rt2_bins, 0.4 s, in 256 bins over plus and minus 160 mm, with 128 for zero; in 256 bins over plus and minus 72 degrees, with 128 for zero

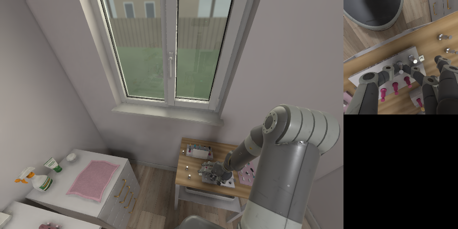R 461 41 55, 5 20 -98, 28 94 21, 7, tips 0 -16 175, 30 95 177, 0 14 177, -30 95 176. Base. Camera 20 188 891, 74 28 -62, 35 -94 0

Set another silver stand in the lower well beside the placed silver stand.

0 128 126 122 128 128 128 255 128 128 128 128 128 128 128 128 128 128 128 128 128 128 128
